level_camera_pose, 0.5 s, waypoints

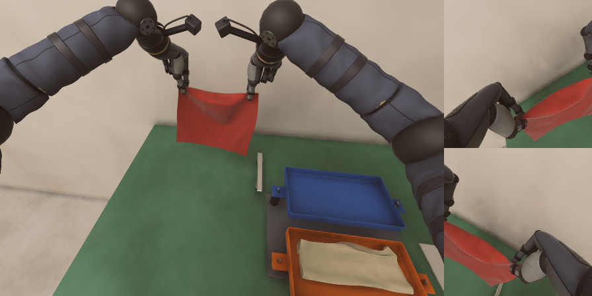R 79 289 508, -13 99 2, 16 0 99, 0, tips 14 30 125, 18 44 123, 6 45 63, -10 43 56, -22 42 51. L -105 288 541, 12 99 -3, -16 -1 -99, 2, tips 15 -26 124, 19 -40 122, 7 -45 63, -10 -43 56, -22 -42 51. Base. Head 3 45. Camera 616, 0 71 71, 100 0 0
R520572377487599502516500599000t500500500i500500500m500500500r500500500l500500500 L474572385512599497484499401002t500500500i500500500m500500500r500500500l500500500 B500500500 E500500

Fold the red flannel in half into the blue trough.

R519569377487599502516500599000t502516495i502489494r500500499 L474569385512599497484499401000t501484496i501510495l501501500
